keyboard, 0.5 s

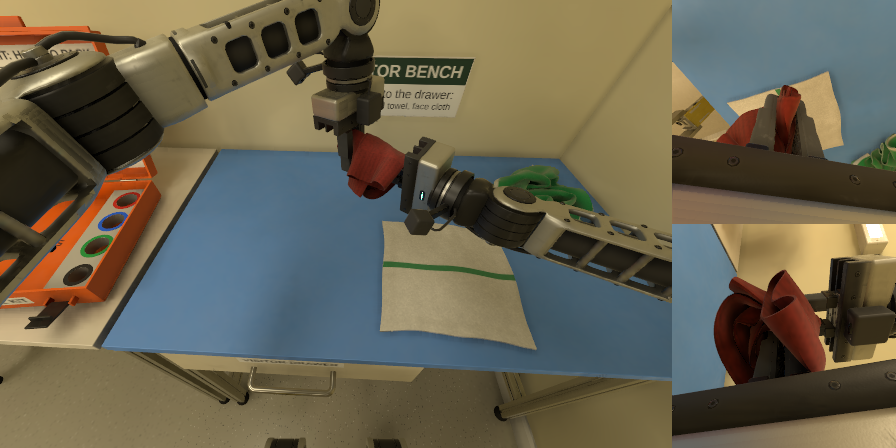R 54 249 364, -76 4 65, -13 -99 -8, 4. L 27 267 386, 7 100 -7, 65 0 76, 15. Base. Head 0 48. Camera 1294, 0 74 67, 100 0 0

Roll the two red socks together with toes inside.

R> d8 r1 s7 z14 L> x7
